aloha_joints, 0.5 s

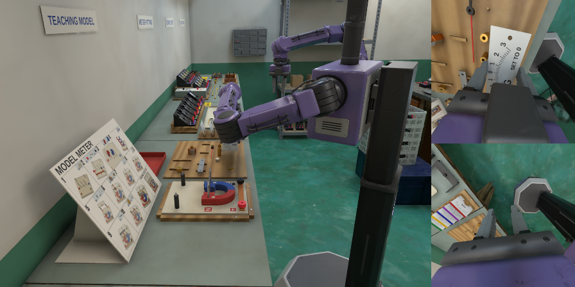R joints 157 51 34 119 -28 -93 -31, 420 -246 244, 0 0 -100, -97 -22 0, 35. L joints 67 35 109 102 -66 -121 47, 486 105 76, 1 0 -100, -85 -53 0, 65. Torso joints 728. Base. Camera -219 1217 558, 54 -77 -35, -82 -57 -2
[1.166, 0.608, 1.897, 1.781, -1.155, -2.119, 0.814, 0.69, 2.747, 0.892, 0.596, 2.082, -0.491, -1.620, -0.533, 0.37, 0.728, 0.000, 0.000, 0.000]

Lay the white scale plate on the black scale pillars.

[1.098, 1.023, 2.034, 1.960, -1.052, -2.110, 0.581, 0.58, 2.748, 0.892, 0.596, 2.082, -0.491, -1.621, -0.532, 0.37, 0.728, 0.000, 0.000, 0.000]
